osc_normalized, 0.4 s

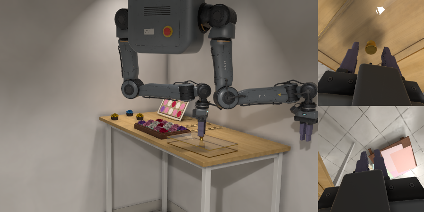R 201 -590 887, 0 0 -100, -28 -96 0, 16. L 158 -112 854, 0 0 -100, 95 30 0, 51. Base. Camera -1572 -919 1299, 84 51 -16, 52 -85 1

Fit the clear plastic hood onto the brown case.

[0.000, 0.000, 0.000, 0.000, 0.000, 0.000, 0.66, 0.005, -0.003, -0.104, 0.000, 0.000, 0.000, 0.23, 0.000, 0.000, 0.000]
